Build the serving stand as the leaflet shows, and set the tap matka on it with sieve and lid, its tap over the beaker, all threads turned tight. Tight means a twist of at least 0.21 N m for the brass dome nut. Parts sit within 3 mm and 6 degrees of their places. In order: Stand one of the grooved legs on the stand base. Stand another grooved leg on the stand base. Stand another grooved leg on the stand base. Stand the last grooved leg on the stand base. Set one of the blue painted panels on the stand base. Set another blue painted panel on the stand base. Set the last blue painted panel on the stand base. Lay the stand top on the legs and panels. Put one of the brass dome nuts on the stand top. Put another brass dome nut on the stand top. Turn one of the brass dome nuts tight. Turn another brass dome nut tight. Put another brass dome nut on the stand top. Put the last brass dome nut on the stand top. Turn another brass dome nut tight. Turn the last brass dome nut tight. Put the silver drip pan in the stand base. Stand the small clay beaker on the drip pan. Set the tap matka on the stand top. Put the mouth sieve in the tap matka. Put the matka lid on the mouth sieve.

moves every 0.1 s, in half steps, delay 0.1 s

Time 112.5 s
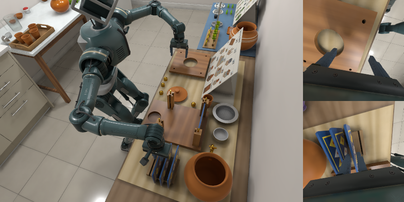C550 R490705336500600500406500534020e418649357 L531716531501600500406501534096e491656595

R500516500
R500504500500500500480
hold
R500500500
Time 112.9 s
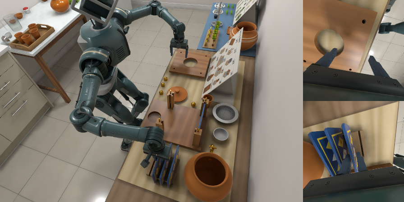C550 R490710336500600500406500534018e418650357 L531716531501600500406501534096e491656595

hold
hold
hold
R500496500
R500476500
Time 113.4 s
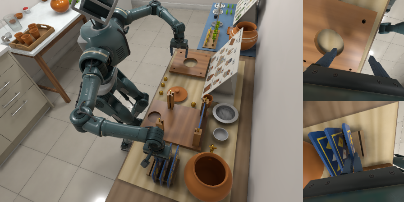C550 R490710336500600500406500534006e418650357 L531716531501600500406501534096e491656595

R500452500
R501422504
R504400511
R512388523500496500500
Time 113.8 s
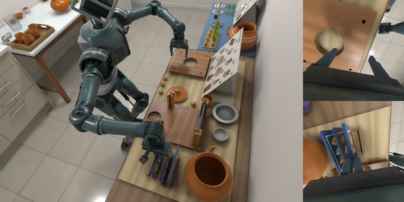C550 R490697336500600500406500534005e418649357 L531716531501600500406501534096e491656595

R519388538500488500500
R531402559500470502500e540474506
R540418577500452502500e546470507
R547440591500442500500e547468509
